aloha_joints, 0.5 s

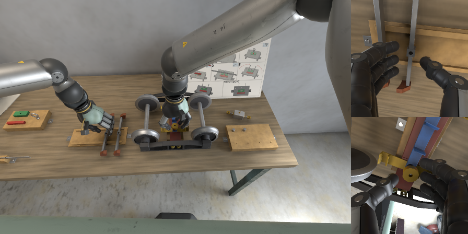R joints 117 -3 -134 98 -42 21 -112, 492 15 126, -1 0 -100, 51 -86 -1, 33, tips 0 -26 145, 23 24 147, 0 24 147, -23 24 146. L joints 92 58 -112 101 -65 2 47, 500 321 63, 1 -12 -99, -7 99 -12, 32, tips 0 25 145, 23 -24 146, 0 -24 147, -23 -24 146. Torso joints 813. Base. Head 1 54. Camera 129 4 680, 58 1 -81, 2 -100 0
[1.604, 1.005, -1.958, 1.765, -1.129, 0.028, 0.816, 0.25, 0.000, 0.025, 0.145, 0.023, -0.024, 0.146, 0.000, -0.024, 0.147, -0.023, -0.024, 0.146, 2.040, -0.047, -2.332, 1.711, -0.737, 0.369, -1.946, 0.26, 0.000, -0.026, 0.145, 0.023, 0.024, 0.147, 0.000, 0.024, 0.147, -0.023, 0.024, 0.146, 0.813, 0.000, 0.000, 0.000, 0.022, 0.944]

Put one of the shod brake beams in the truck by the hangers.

[1.605, 1.005, -1.957, 1.765, -1.131, 0.029, 0.817, 0.26, 0.000, 0.025, 0.145, 0.023, -0.024, 0.146, 0.000, -0.024, 0.147, -0.023, -0.024, 0.146, 2.090, -0.113, -2.441, 1.721, -0.585, 0.395, -2.781, 0.16, 0.000, -0.018, 0.145, 0.023, 0.019, 0.147, 0.000, 0.018, 0.147, -0.023, 0.019, 0.146, 0.812, 0.000, 0.000, 0.000, 0.023, 0.943]
